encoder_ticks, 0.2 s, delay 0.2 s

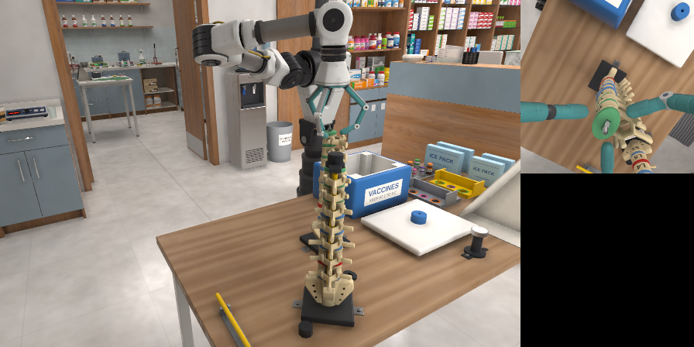R joints 146 71 -125 114 110 -97 45, 484 -408 304, -2 2 -100, 100 -10 -2, 48, tips 0 -30 167, 26 15 168, -26 15 167. Torso joints 296. Base. Camera 1113 -1048 566, -77 52 -36, 57 82 -3
3705,2857,625,3351,3305,949,2563,48,0,-30,167,26,15,168,-26,15,167,296,0,0,2048

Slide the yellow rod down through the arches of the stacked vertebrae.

3718,2849,641,3340,3325,926,2560,48,0,-30,167,26,16,168,-26,15,167,296,0,0,2048
